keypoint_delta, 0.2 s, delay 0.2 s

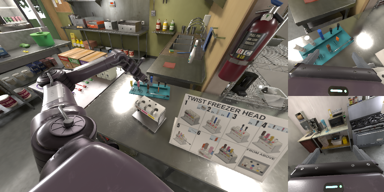R 538 160 -462, 95 26 -17, -23 24 -94, 110. L 15 420 605, 51 77 39, 58 3 -82, 110. Base. Head 40 44. Camera 612, 0 69 72, 100 0 0

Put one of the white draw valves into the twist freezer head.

R500500500499500500499500500 L505504551498496565440497509 B500500500 E499500
